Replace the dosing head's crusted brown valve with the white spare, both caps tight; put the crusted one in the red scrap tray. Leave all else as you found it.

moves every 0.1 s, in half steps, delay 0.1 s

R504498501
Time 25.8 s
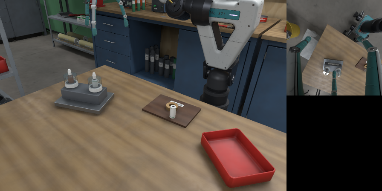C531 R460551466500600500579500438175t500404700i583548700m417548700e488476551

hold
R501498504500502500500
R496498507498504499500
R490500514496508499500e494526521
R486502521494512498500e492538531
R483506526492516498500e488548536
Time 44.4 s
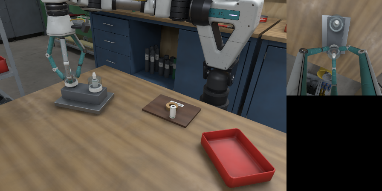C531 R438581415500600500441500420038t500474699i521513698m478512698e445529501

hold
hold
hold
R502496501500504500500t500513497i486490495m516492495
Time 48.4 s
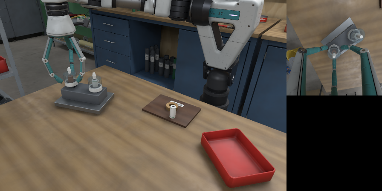C531 R438581415500600500509500400052t500468700i528516700m472516700e446526502

R502496499500484500500m504497500
R504498499500474500500t500502499
R504498499499452502500t500507498i492495498m508495498
R504498501499426502500t500513496i485491495m515491495
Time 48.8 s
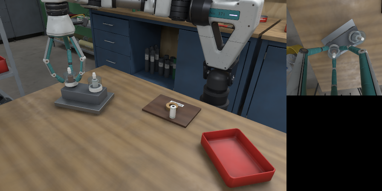C531 R438581415501600500520500402042t500472700i524514700m476513700e446526502

R502496501500394500500t500518495i480488493m520489493
R502496501500370500500t500516495i482488493e500498500
R502496499500356500500t500515496i483487494m518490494
R502496501500352500500
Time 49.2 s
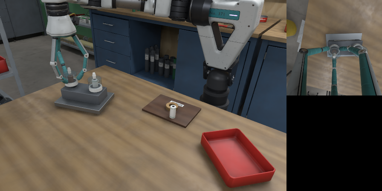C531 R438581415500600500574500433038t500474698i521514699m479512699e446527502

R502496501500352500500i482486493
R502496501500350500500
R502496499500350500500
R502496499500350500500i483485494
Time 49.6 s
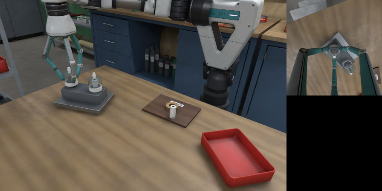C531 R438581415500600500599500516038t500475698i522514699m479513699e446527502

R502496499498350499500e500500500
R502496499498350499500
R502494499498350499500
R502496499499350502500
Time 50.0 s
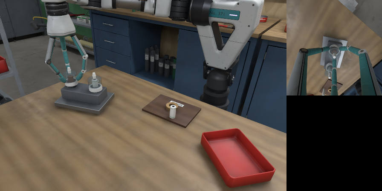C531 R438581415501600500549499587038t500475698i522514699m478513699e446527502

R502496499499350502500
R502496499498350499500t500513497i484485493e500498500
R502496499498350499500
R502496499498350499500
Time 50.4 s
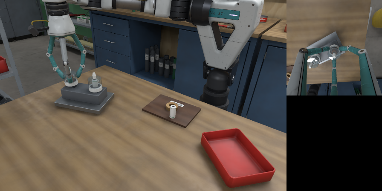C531 R438581415500600501463500593038t500474698i522514699m478512699e446528501

R502496499498350499500
R503496497500350500500
R503496497500350500500
R505496497500350500500i485486494m519491493
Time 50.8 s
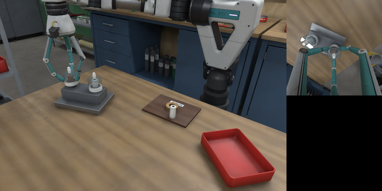C531 R438581415500600500404500529038t500474699i521513699m478512699e446528502

R504496499500350500500e500498500
R504496499500350500500
R504494499498350499500
R504496499498360499500
